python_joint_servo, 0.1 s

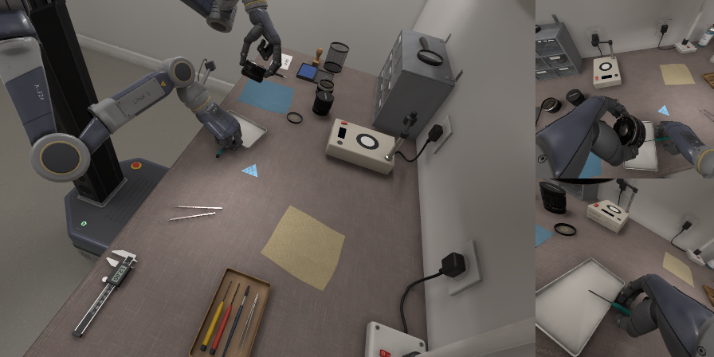R joints 31 44 -87 105 13 -82 75, 465 -17 16, 2 18 -98, 100 -9 0, 20, tips 15 30 124, 24 64 125, 6 66 125, -10 40 66, -22 39 60. L joints 39 59 -52 107 57 -97 65, 487 104 199, -15 -50 -85, -96 -12 25, 55, tips 15 -14 124, 24 -83 125, 6 -84 125, -10 -43 55, -22 -42 51. Torso joints 536. Camera 685 -605 596, -8 65 -75, 94 30 16
right.servo_j([0.537, 0.765, -1.522, 1.828, 0.220, -1.428, 1.304])
right.gripper.move(0.020)
right.move_thumb(0.015, 0.030, 0.124)
right.move_index(0.024, 0.064, 0.125)
right.move_middle(0.006, 0.066, 0.125)
right.move_ring(-0.010, 0.040, 0.066)
right.move_little(-0.022, 0.039, 0.060)
left.servo_j([0.680, 1.038, -0.904, 1.866, 0.999, -1.698, 1.128])
left.gripper.move(0.055)
left.move_thumb(0.015, -0.014, 0.124)
left.move_index(0.024, -0.083, 0.125)
left.move_middle(0.006, -0.084, 0.125)
left.move_ring(-0.010, -0.043, 0.055)
left.move_little(-0.022, -0.042, 0.051)
torso.move(0.536)

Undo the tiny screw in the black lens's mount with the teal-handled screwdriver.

right.servo_j([0.538, 0.765, -1.522, 1.827, 0.219, -1.427, 1.304])
right.gripper.move(0.024)
right.move_thumb(0.015, 0.029, 0.124)
right.move_index(0.024, 0.065, 0.125)
right.move_middle(0.006, 0.071, 0.126)
right.move_ring(-0.010, 0.040, 0.065)
right.move_little(-0.021, 0.039, 0.060)
left.servo_j([0.680, 1.039, -0.903, 1.866, 1.000, -1.698, 1.128])
left.gripper.move(0.040)
left.move_thumb(0.019, -0.055, 0.111)
left.move_index(0.022, -0.061, 0.121)
left.move_middle(0.006, -0.062, 0.119)
left.move_ring(-0.010, -0.044, 0.055)
left.move_little(-0.021, -0.042, 0.051)
